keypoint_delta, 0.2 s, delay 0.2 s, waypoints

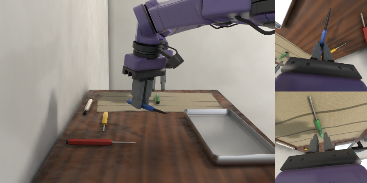R 66 234 1094, -2 87 -50, 100 0 -3, 21. L 7 218 839, -11 98 13, -79 -1 -61, 12. Base. Camera 280, 0 22 98, 100 0 0

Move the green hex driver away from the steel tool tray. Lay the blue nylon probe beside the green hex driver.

R548463574488515533519515532 L544500646522500522511500493 B500500500
